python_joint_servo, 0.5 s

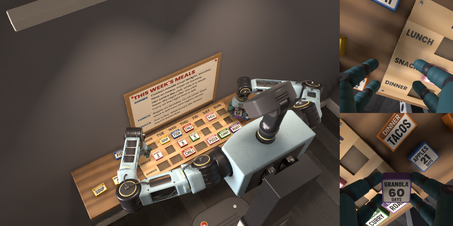R joints 42 54 -58 122 -118 96 12, 382 -198 72, -1 -1 -100, -69 -73 1, 36, tips 19 -26 130, 19 26 131, -19 26 131, -19 -26 131. L joints 57 81 -74 112 -100 77 -37, 401 368 77, 0 -1 -100, 36 -93 1, 49, tips 19 32 131, 19 -33 131, -19 -33 131, -19 33 131. Torso joints 814. Base. Camera -304 565 1461, 51 -27 -82, -50 -87 -3
right.servo_j([0.729, 0.938, -1.017, 2.124, -2.053, 1.678, 0.212])
right.gripper.move(0.036)
right.move_thumb(0.019, -0.026, 0.130)
right.move_index(0.019, 0.026, 0.131)
right.move_middle(-0.019, 0.026, 0.131)
right.move_ring(-0.019, -0.026, 0.131)
left.servo_j([1.001, 1.409, -1.286, 1.958, -1.753, 1.346, -0.644])
left.gripper.move(0.049)
left.move_thumb(0.019, 0.032, 0.131)
left.move_index(0.019, -0.033, 0.131)
left.move_middle(-0.019, -0.033, 0.131)
left.move_ring(-0.019, 0.033, 0.131)
torso.move(0.814)
base.move(0.000, 0.000, 0.000)

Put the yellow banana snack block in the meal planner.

right.servo_j([0.836, 0.791, -1.158, 1.997, -2.086, 1.648, -0.454])
right.gripper.move(0.021)
right.move_thumb(0.019, -0.011, 0.126)
right.move_index(0.019, 0.002, 0.122)
right.move_middle(-0.019, 0.002, 0.122)
right.move_ring(-0.019, -0.002, 0.123)
left.servo_j([0.909, 1.556, -1.309, 1.688, -1.632, 1.172, -1.401])
left.move_thumb(0.019, 0.033, 0.131)
